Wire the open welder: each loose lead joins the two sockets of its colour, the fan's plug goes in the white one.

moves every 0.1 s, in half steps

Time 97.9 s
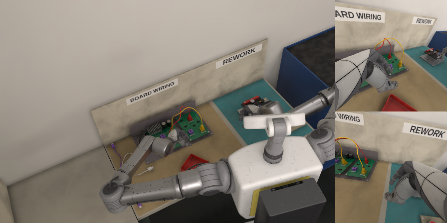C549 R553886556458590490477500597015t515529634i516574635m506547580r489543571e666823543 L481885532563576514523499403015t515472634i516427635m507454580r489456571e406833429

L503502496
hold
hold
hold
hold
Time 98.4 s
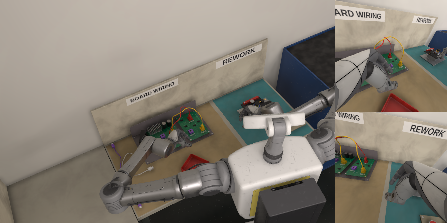C549 R553886556459590490477500597015t515529634i516574635m506547580r489543571e667823543 L481886531563576514523499403015t515472634i516427635m507454580r489456571e406834429

L500498500
hold
L499498498
hold
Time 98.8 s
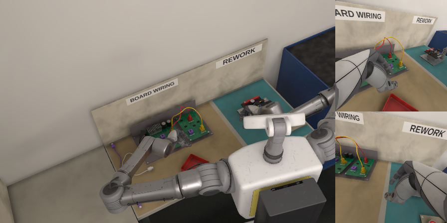C549 R553886556459590490477500597015t515529634i516574635m506547580r489543571e667823543 L480886532563576514523499403015t515472634i516427635m507454580r489456571e406834429

hold
hold
B500502503
B501509512
B501520527
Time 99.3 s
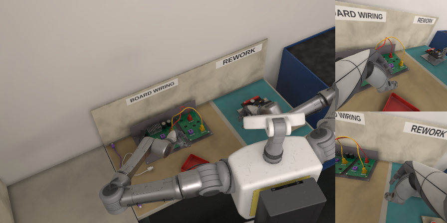C549 R550886556458590490476500597015t515529634i516574635m506547580r489543571e663823545 L478886530562577515524499403015t515472634i516427635m507454580r489456571e405834426

B501530542
B502539554
B502546562
B501550568
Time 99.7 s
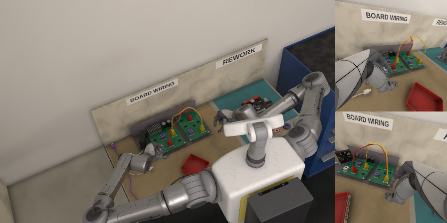C549 R514886549461590483461500592015t515529634i516574635m506547580r489543571e628823555 L446886512559577525539499408015t515472634i516427635m507454580r489456571e391833398

B501551570
B501550570
L504498498 B501547565
B501541557
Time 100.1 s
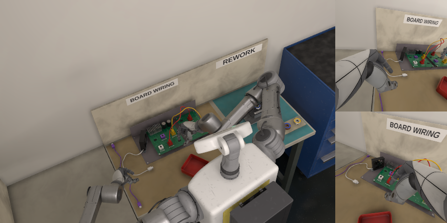C549 R468886530465591475442500582015t515529634i516574635m506547580r489543571e579823561 L410886480553576537558499418015t515472634i516427635m507454580r489456571e380833357

B501533546
B501523533
B501513518
hold
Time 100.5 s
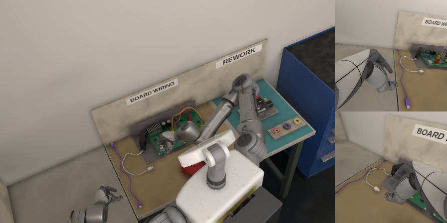C549 R447886517468591472434500575015t515529634i516574635m506547580r489543571e554823559 L394886461549576542566499425015t515472634i516427635m507454580r489456571e377834336

hold
hold
R500498496
hold
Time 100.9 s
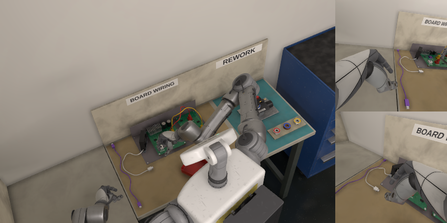C549 R448886518468590472434500575015t515529634i516574635m506547580r489543571e554823560 L395886462549577542566499425015t515472634i516427635m507454580r489456571e378834336

hold
hold
hold
R499498503500498500500 L504498500496498502500
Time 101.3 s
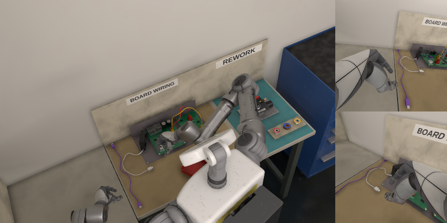C549 R447886517468590472434500575015t515529634i516574635m506547580r489543571e554823559 L395886462549576542566499425015t515472634i516427635m507454580r489456571e378834336

R491498505503494501500 L507500501492496502500
R481500507506490499500 L508502503486492503500
R472500512508484498500 L511506503479488504500
R465498516511480499500 L513508504473486505500
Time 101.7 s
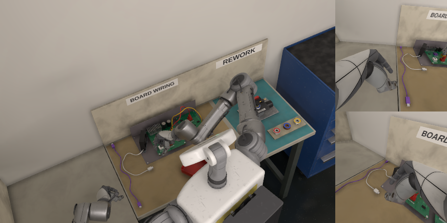C549 R443886519471592473428498570015t515529634i516574635m506547580r489543571e551821560 L396887462545581537570493429015t515472634i516427635m507454580r489456571e376836340

R460500519512478498500 L514508506470484507500
R458500520512478498500 L515508508468482508500
R458500520512478498500e462478502 L515508508465482507500
R457500518511478499500e460472501 L517508507465482507500
